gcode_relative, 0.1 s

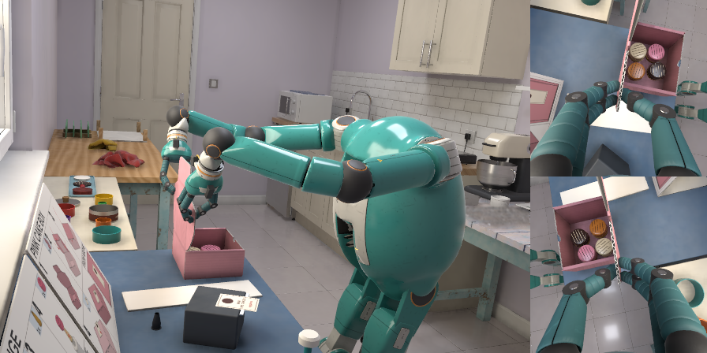R 621 -165 189, 8 52 -85, 99 -17 -2, 0, tips 0 -8 145, 12 6 146, -12 8 146. L 624 98 191, 8 -52 -85, -99 -16 0, 0, tips 0 9 144, 12 -5 146, -12 -7 146. Base. Camera 894 1283 560, -35 -91 -21, -94 34 9

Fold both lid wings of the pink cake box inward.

T1 G91 G1 X-3.4 Y0.4 Z0.0 A-0.1 B0.5 C-3.7 S0.0
T2 G91 G1 X-2.5 Y-0.7 Z0.1 A0.1 B0.3 C3.7 S0.0
